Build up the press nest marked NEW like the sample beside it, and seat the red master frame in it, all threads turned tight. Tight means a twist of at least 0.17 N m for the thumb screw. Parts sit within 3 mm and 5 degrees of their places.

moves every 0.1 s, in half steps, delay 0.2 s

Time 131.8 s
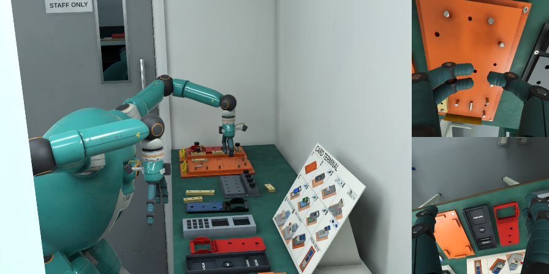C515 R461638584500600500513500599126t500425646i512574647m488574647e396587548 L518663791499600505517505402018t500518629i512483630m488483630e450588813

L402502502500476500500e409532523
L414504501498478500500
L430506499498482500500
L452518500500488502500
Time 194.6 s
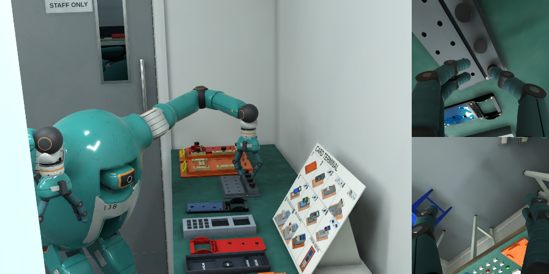C515 R398638559501600500564499577126t500425646i512574647m488574647e326587563 L536661722496600503589505454029t500524645i512477647m488478646e492596781

hold
hold
hold
hold
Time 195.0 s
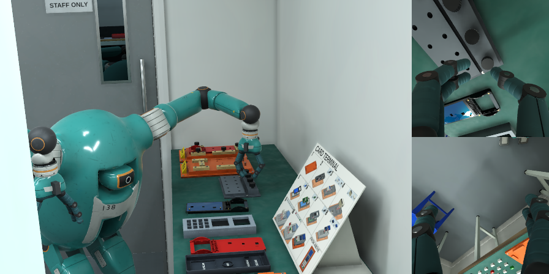C515 R396638559501600500565500576126t500425646i512574647m488574647e322587565 L536661719496600503588504452029t500524645i512477647m488478646e495596778

L512500491500496500500
L526502479500492500500
L544502464500486500500
L561502449500480500500
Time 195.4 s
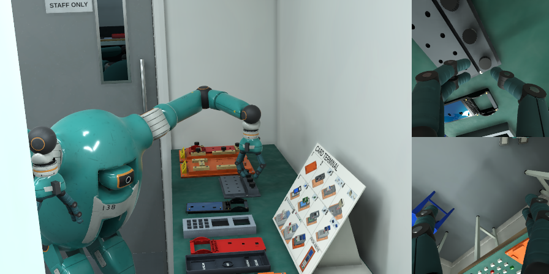C515 R396638559501600500565500576126t500425646i512574647m488574647e322587565 L538661718497600502589504454029t500524645i512477647m488477646e496596777

L572504440498476500500
L577504437498474500500
L579504437500474498500
L578504435500474498500e552478411
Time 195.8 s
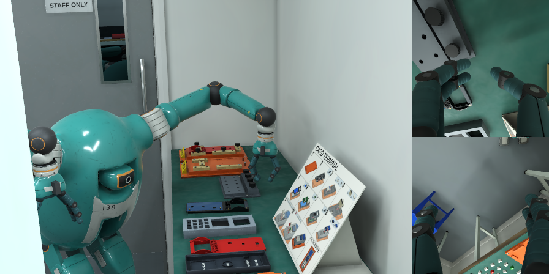C515 R396638559500600500565500576126t500425646i512574647m488574647e322587565 L552662707495600502595505468029t500524645i512477647m488477646e507590765

L576504435500474498500e546482406
L577502437500474498500
L573504440500474500500
L569506445498478500500
